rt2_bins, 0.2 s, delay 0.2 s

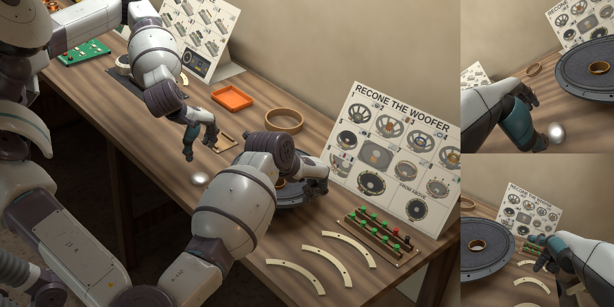R 749 -295 201, 6 7 -100, 99 14 7, 0, tips 77 105 109, 25 69 156, 9 55 93. L 592 83 114, 1 1 -100, -82 -57 -2, 68, tips 22 -13 153, 30 -102 154, 6 -102 154. Base. Camera 215 -1285 1172, 26 75 -60, 95 -30 3

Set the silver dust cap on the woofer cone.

0 133 116 130 126 132 120 255 130 130 129 128 128 128 128 128 128 128 128 115 128 128 128 108 128 128 128 128 128 128 128 128 128 128 128 128
